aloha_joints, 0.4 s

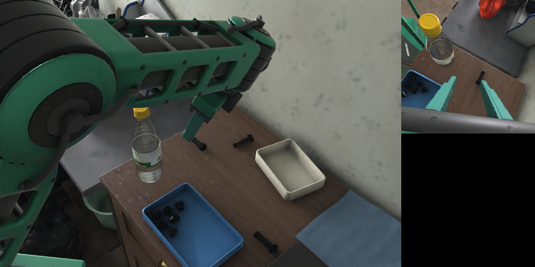R joints -29 29 24 94 -23 59 95, 565 463 139, -33 23 -91, 43 90 7, 60. Camera 636 -155 720, -7 71 -70, 99 10 0
[-0.503, 0.502, 0.427, 1.632, -0.409, 1.033, 1.661, 0.47]

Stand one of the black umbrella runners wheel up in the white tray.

[-0.363, 0.670, 0.551, 1.625, -0.489, 0.871, 1.862, 0.47]
